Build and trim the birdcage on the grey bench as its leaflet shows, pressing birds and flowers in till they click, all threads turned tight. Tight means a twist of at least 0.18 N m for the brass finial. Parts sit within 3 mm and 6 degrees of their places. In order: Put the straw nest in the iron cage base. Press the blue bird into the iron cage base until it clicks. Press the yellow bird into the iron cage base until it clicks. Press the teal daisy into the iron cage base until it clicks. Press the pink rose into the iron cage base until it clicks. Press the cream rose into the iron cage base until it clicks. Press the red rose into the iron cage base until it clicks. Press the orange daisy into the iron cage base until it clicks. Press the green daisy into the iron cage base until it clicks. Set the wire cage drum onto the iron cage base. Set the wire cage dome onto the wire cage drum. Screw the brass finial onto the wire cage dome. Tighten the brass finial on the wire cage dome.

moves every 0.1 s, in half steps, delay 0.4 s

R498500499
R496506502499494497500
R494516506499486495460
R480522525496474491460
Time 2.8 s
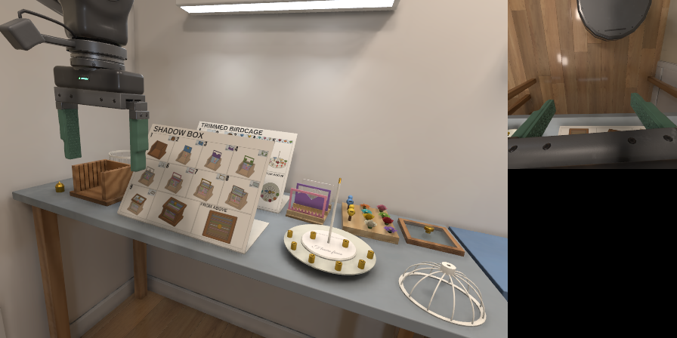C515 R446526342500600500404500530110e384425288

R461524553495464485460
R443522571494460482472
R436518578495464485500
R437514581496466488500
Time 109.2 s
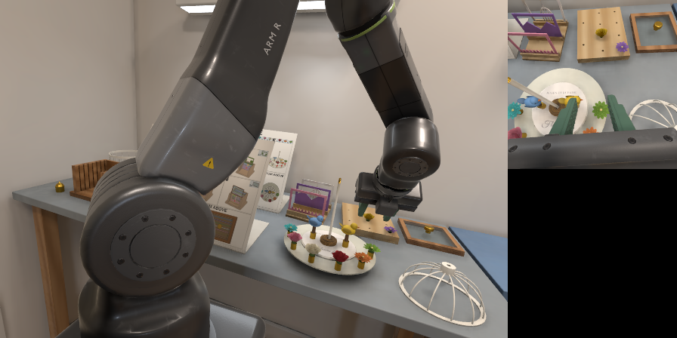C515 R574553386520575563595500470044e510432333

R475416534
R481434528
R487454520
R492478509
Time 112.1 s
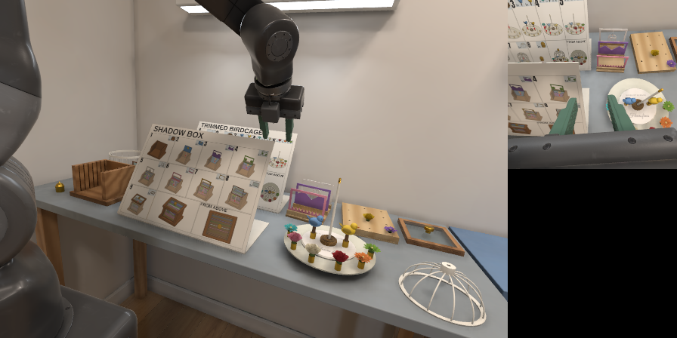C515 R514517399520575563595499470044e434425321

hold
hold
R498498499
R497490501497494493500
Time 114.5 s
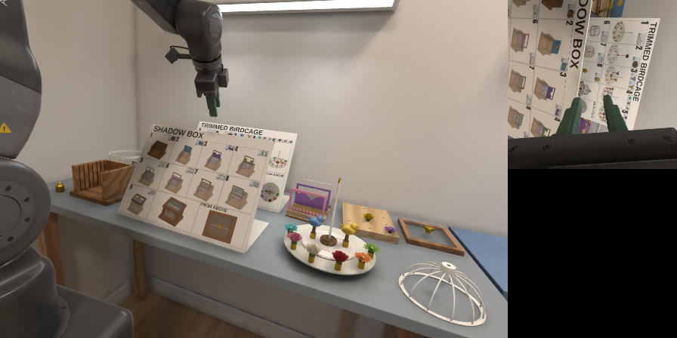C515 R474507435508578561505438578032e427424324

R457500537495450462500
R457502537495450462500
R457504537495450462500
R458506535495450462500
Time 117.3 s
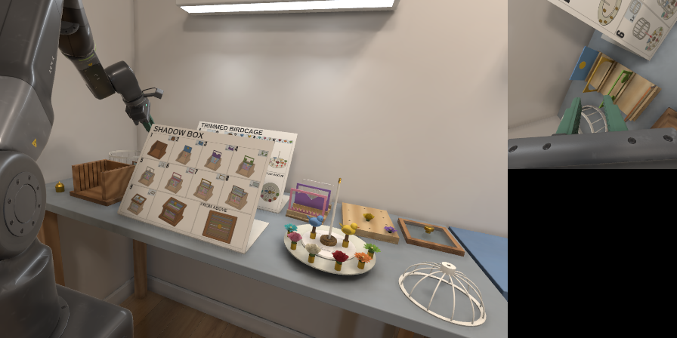C515 R408534494519577560525556421032e405447378

R440552557499456460500
R451550550497456458500
R465544542497458458500
R482534526498466466500
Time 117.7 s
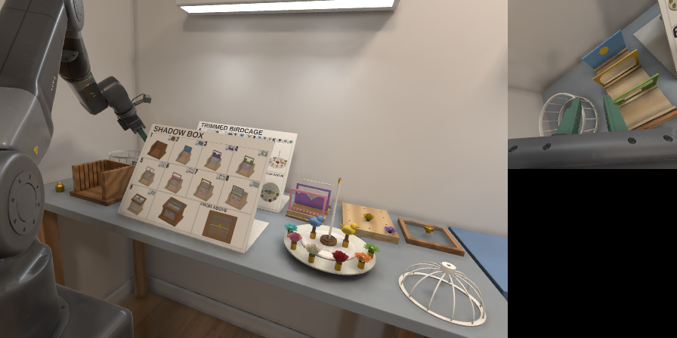C515 R394545508520574564570535438032e398459388

R494522513497478477500
R500508504500490488500
hold
hold
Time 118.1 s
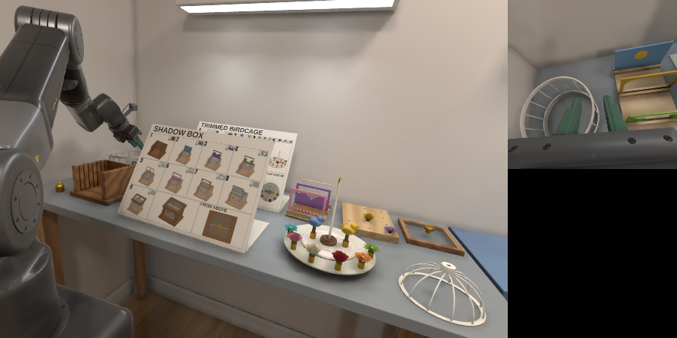C515 R384557519522569569593507463032e391475398

hold
hold
hold
R505494496
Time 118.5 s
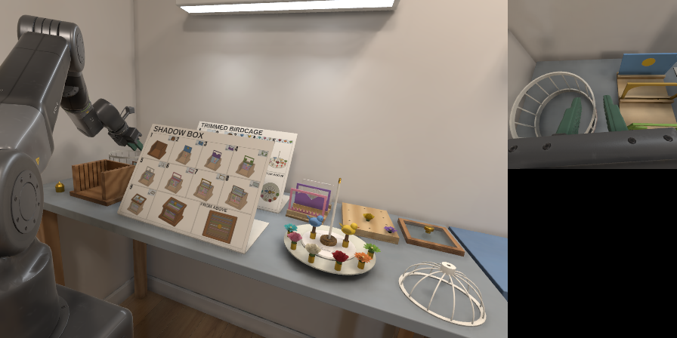C515 R383559520522568570595500470032e390478400

hold
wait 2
R502520504500498500500
R505540510
R509544512
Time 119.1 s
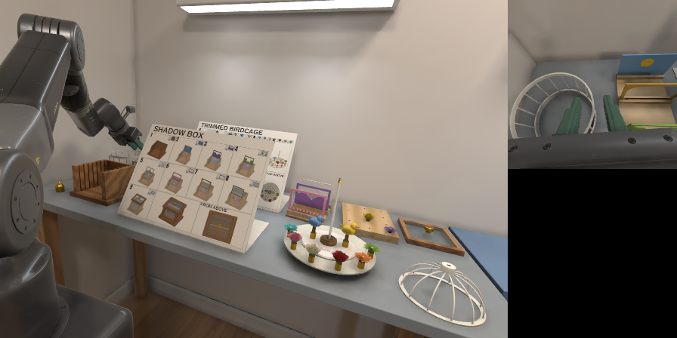C515 R384558520522568570595500470032e390477400

R505534510
R502520504
hold
hold
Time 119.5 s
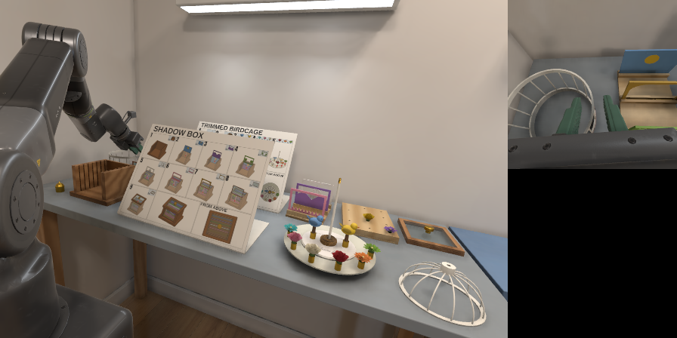C515 R384563522522568570596500471032e390481402

R501498498500500500468
R501498498
hold
hold
hold
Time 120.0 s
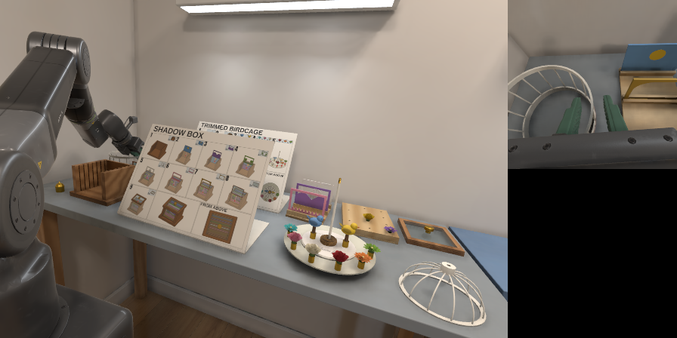C515 R385568523522568570596500471032e390485404

hold
hold
hold
R501476498
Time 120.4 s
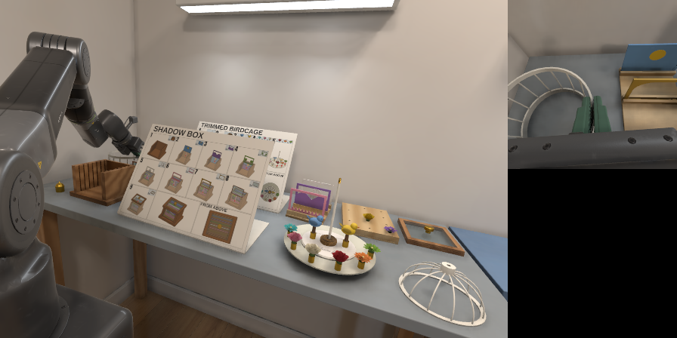C515 R385568523522568570596500471004e390485404

R504452498499502502500
R509422494499506502500
R516402486500510500500
R525396478500512500500
R537400471500514500500
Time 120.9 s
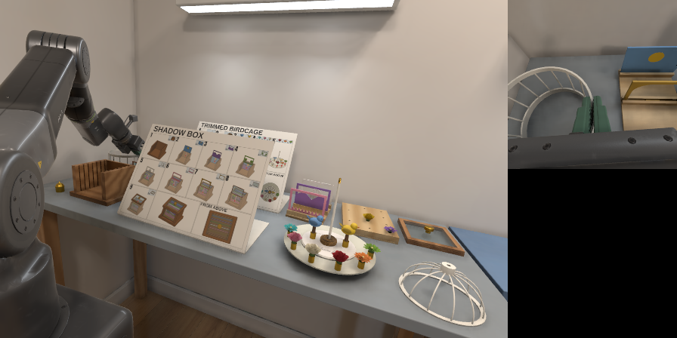C515 R385567523522568570596499471004e390484404

R550408460500516500500
R560418452502516501500
R567428447502516501500
R575436443500516500500
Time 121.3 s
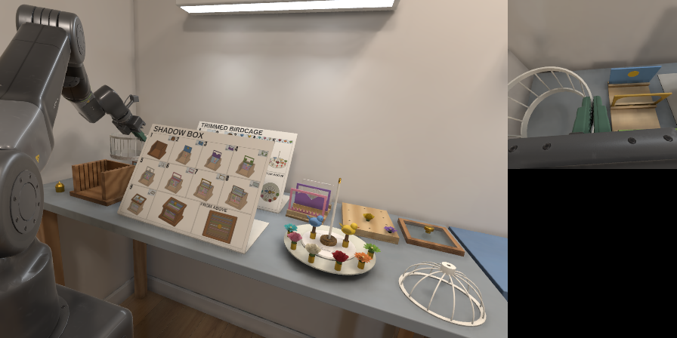C515 R389545520527569568593500463004e392474398

R577444439500516500500
R579448436500516500500
R581450437500516500500
R579452436500516500500
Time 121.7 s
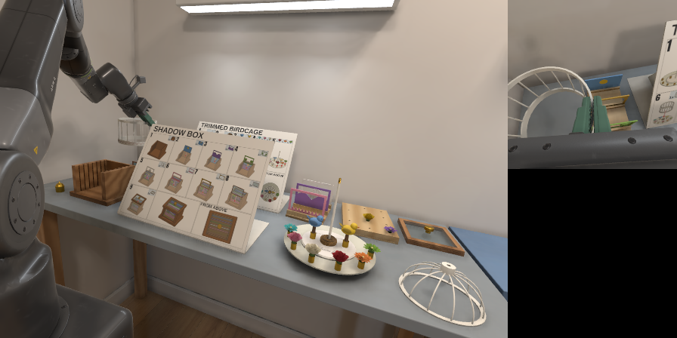C515 R400530511534568565589500454004e398460389

R579452436500518500500
R580450434500518500500
R582450435500518500500
R581450437500518500500
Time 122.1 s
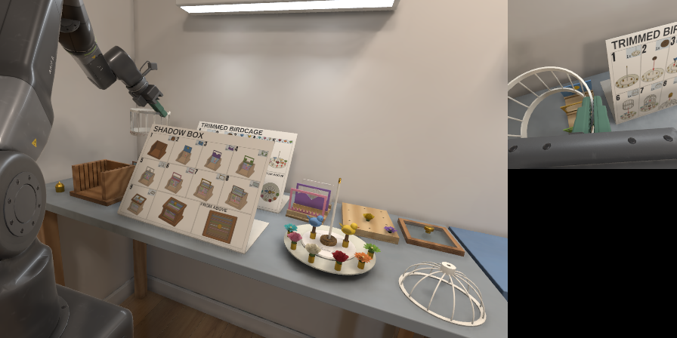C515 R419517496542568560582500443004e406447377

R579452436500518500500
R580452434500518500500
R580452434500518500500
R580454434500520500500
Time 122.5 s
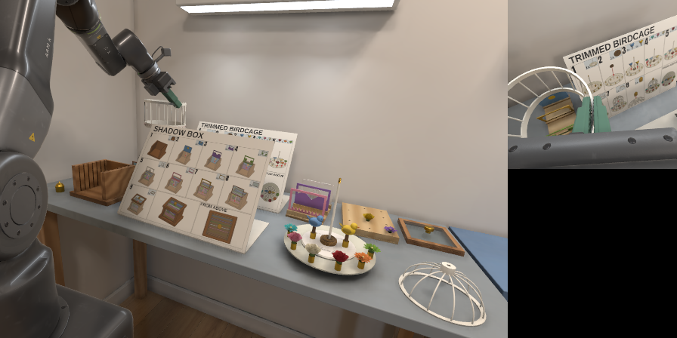C515 R437507482550568554574500432004e413438366

R581460432500520500500
R584464432500520500500
R585470430500520500500
R585476430501520498500
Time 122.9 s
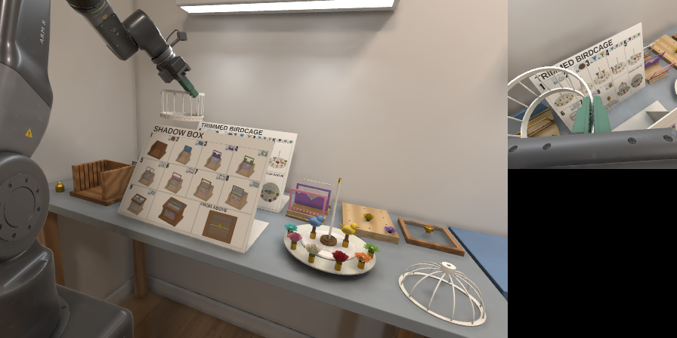C515 R454497468556568546564500423004e419432354

R583484429501520498500
R583488429500520500500
R586494428500518500500
R586500428500518500500
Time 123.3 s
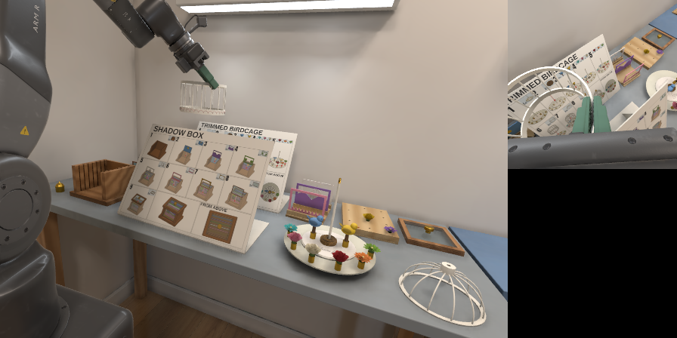C515 R473490453563569537551499414004e423429344

R584504427500520500500
R583504429500520500500
R585506430501518498500
R586506428501518498500
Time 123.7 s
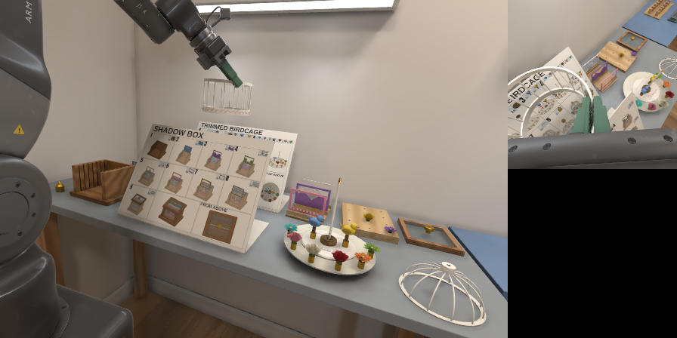C515 R492488437567568528539499408004e427426337

R584506427500518500500
R583506429500518500500
R583506429501518498500
R583508429501516498500
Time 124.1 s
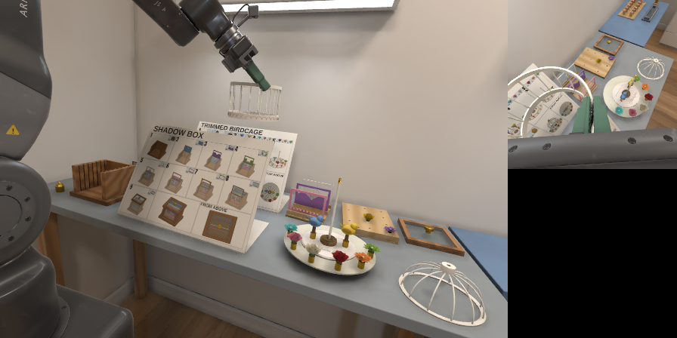C515 R510490421571568518525500403004e430426332

R582512431500516500500
R581518432500518500500
R577534435501520498500
R570550439501520498500
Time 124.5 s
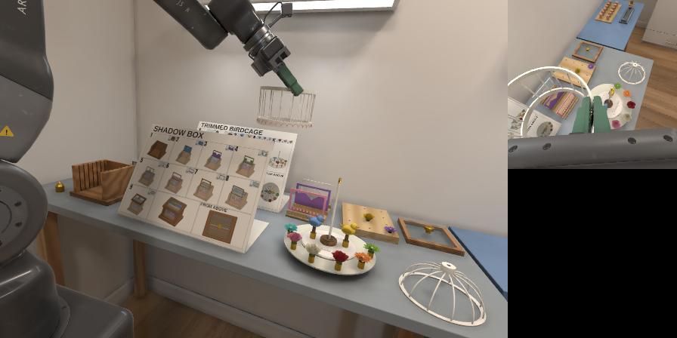C515 R529491405572568508512500401004e433426331

R557570448498518499500
R544586459498518499500
R528596473501516498500
R515602483501514498500
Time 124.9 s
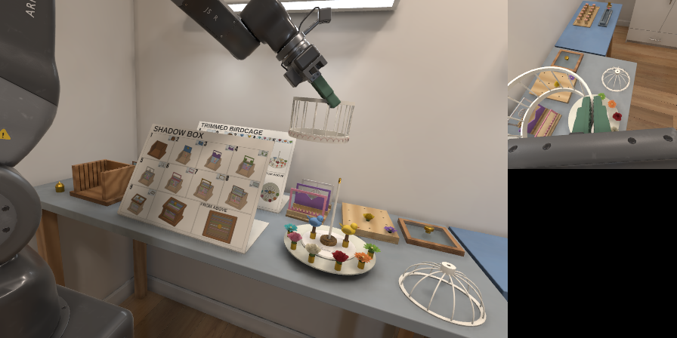C515 R547498390573568498498500400004e440427333

R505604491500512500500
R500600496500510500500
R497578498502506501500
R495552497502504501500
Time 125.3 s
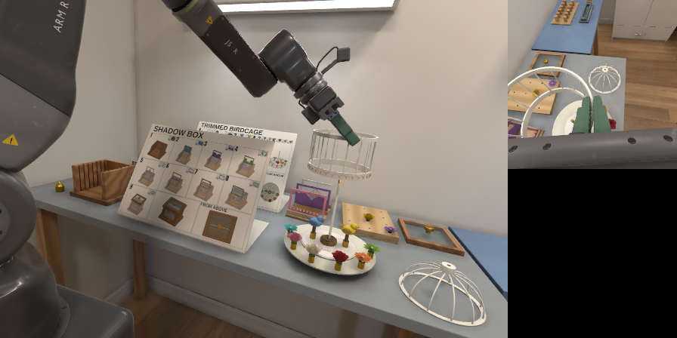C515 R555514383572568489486499401004e450431339

R495524497
hold
hold
hold
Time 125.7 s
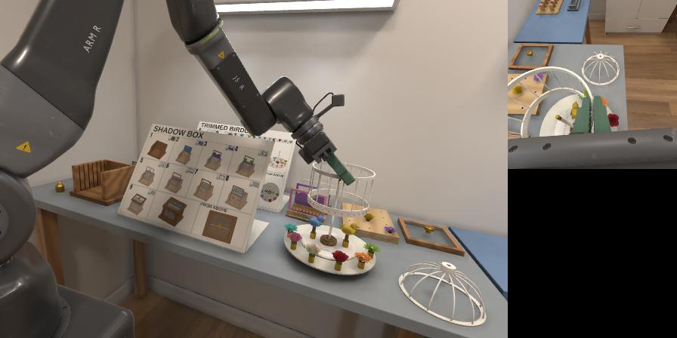C515 R556536381571568484478499402004e461437348

hold
R497498501
R495498501
hold
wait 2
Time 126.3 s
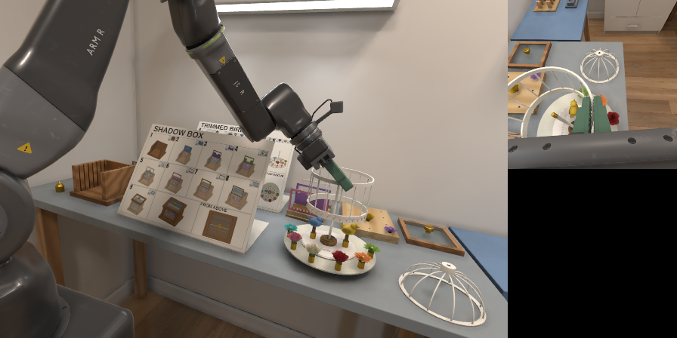C515 R556539381571568483477499403004e462438349

R491506485500502500500
R483520473498504499500
R487540478498504499500
R495558490
R498566496
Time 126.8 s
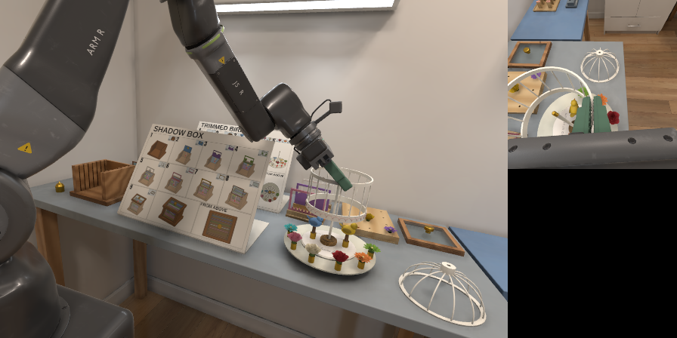C515 R556539381571568483477499403004e462438349

R497562498
R497548498
R498534499
R498524499
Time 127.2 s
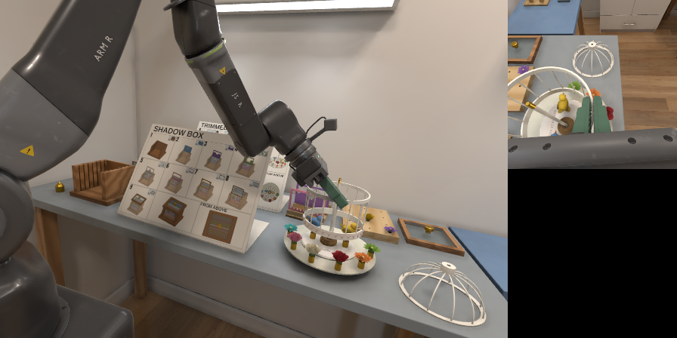C515 R554550378571568480475498403004e466440351

R497518498
R497510498
hold
hold
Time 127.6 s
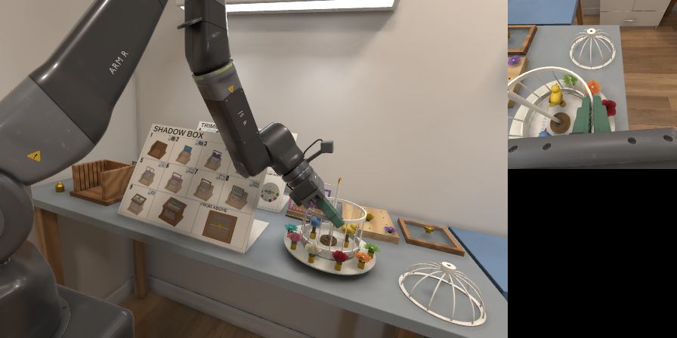C515 R554560378571568480475498403004e473446355

R498500499500500500516
hold
hold
hold
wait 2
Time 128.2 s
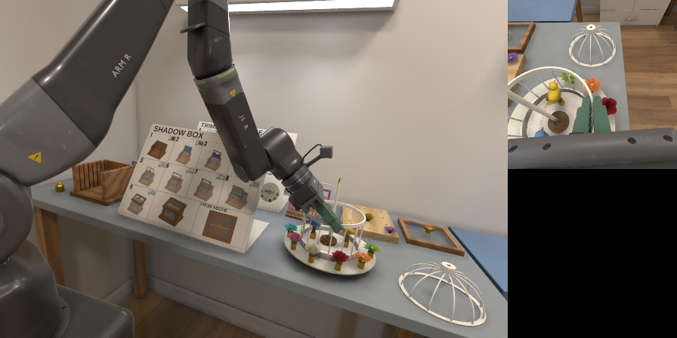C515 R554562377570568481475498403004e474447356

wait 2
R497478501
R502458497
R522446479501498498500
R547446461501496498522
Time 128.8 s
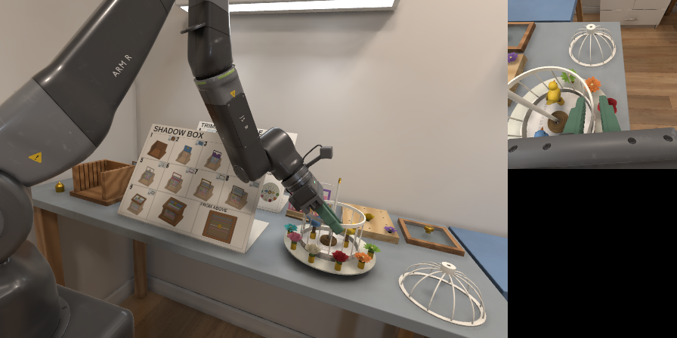C515 R554562377570568481475498403020e474447356

R568458450500494500500
R580472446500494500500
R589492454503492499500
R594510466501492498500
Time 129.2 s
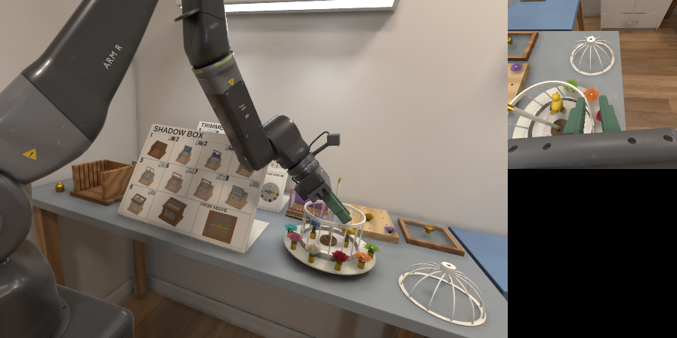C515 R557554375571568482476499403020e471443352

R594526480501492498500
R592536491501492498500
R589542496
R584544500501496498500
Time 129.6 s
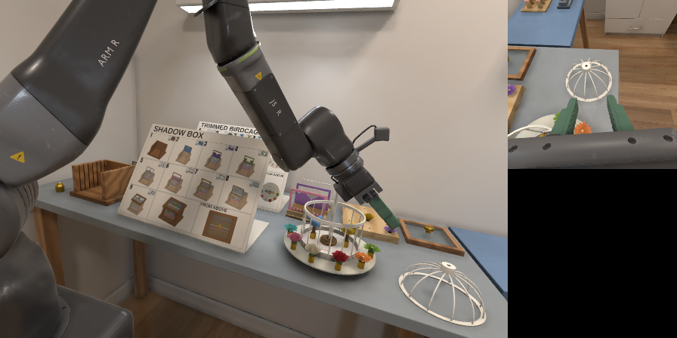C515 R576550364572568486481500402042e477443344

R565536505
R543524503
R520510503
R503502502500498500500
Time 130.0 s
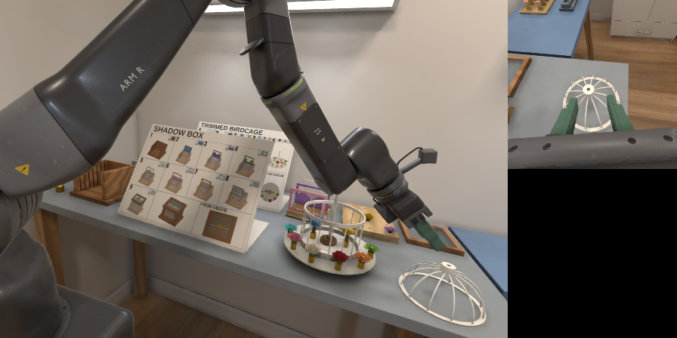C515 R597558362572568489486500401042e492454343

R497498501
hold
hold
hold
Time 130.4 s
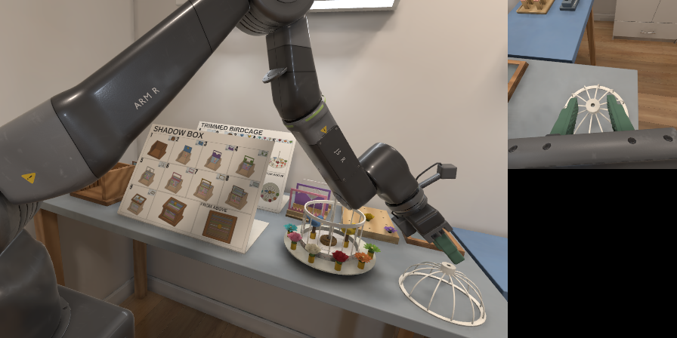C515 R605563362573568490487500401042e500462344

R503514499
R510528499
R513534498
R508526498
R504514498
hold
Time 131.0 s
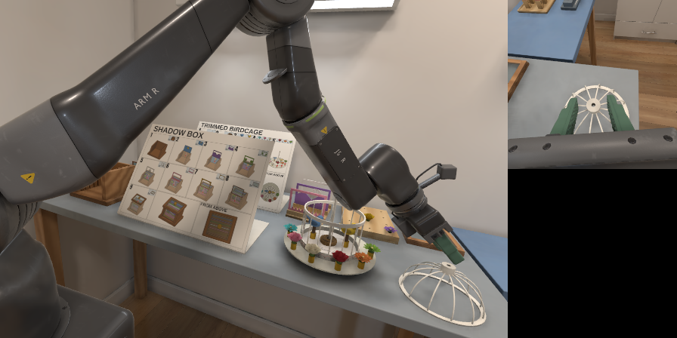C515 R605563362573568491487500401042e501463344

hold
R497498498501500498460
R497498498500500500460
R498498499500500500460
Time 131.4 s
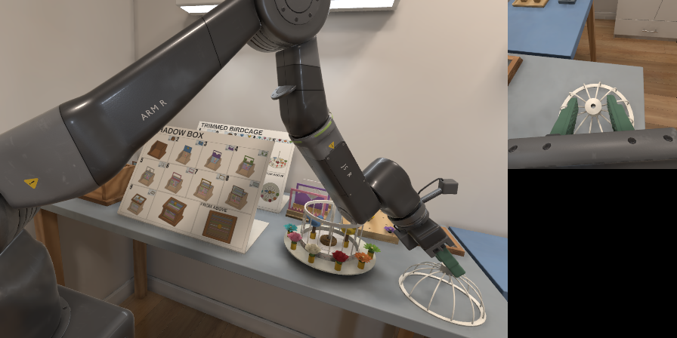C515 R608570362573568491487500401042e505467344

hold
R498498499500500500477
hold
hold
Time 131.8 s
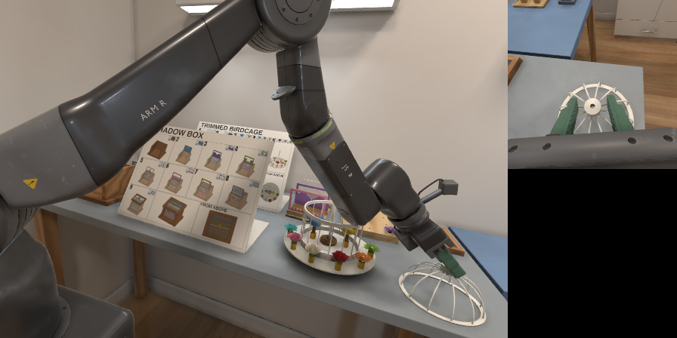C515 R608571362573568491487500401042e505467344

hold
hold
hold
R496480500
